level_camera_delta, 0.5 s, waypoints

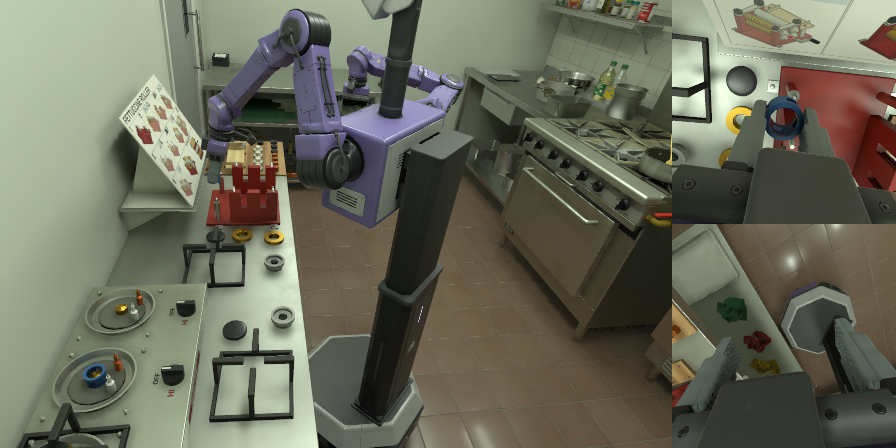R 112 524 1539, 0 100 0, 99 0 -12, 94. L -311 587 1108, -20 98 -2, -8 0 100, 34. Base. Camera 771, 5 55 83, 100 -9 0

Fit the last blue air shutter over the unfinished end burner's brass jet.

R500500499 L500499499500500500490 B500500673
